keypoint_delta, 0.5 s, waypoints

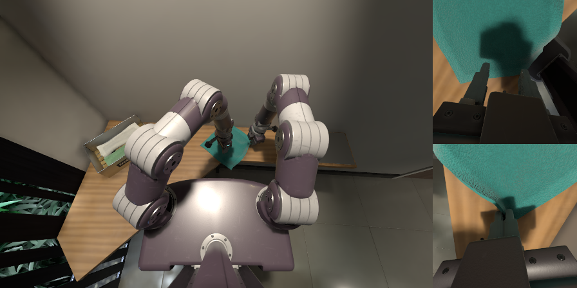R 212 823 429, 0 100 1, -29 -1 96, 4. L 33 779 378, 0 100 1, 43 0 -90, 48. Base. Head 0 63. Camera 1662, 0 89 45, 100 0 0

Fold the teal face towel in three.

R500500500499500504502500496 L478547499511499507488500493 B500500500
